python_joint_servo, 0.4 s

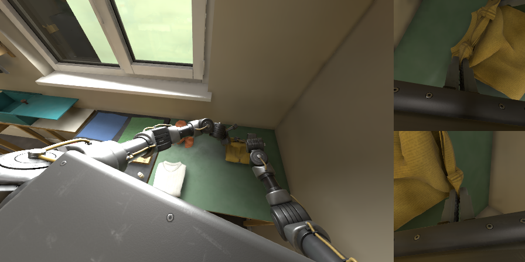R joints 26 2 -36 69 13 -57 -80, 665 -114 70, 64 -1 -77, 75 24 62, 5. L joints 43 10 -60 66 -34 -40 33, 635 14 73, 47 -33 -82, -81 -52 -26, 4. Torso joints 899. Base. Head 22 53. Camera 119 28 787, 56 23 -80, 38 -93 0
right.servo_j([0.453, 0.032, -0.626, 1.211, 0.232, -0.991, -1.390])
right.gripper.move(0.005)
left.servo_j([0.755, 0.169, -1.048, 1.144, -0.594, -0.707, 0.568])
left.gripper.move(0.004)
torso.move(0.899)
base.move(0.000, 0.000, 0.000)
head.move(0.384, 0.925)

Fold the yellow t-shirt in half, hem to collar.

right.servo_j([0.455, -0.004, -0.467, 1.076, 0.033, -0.847, -1.342])
right.gripper.move(0.000)
left.servo_j([0.765, 0.101, -1.054, 0.970, -0.549, -0.678, 0.548])
left.gripper.move(0.006)
head.move(0.382, 0.925)
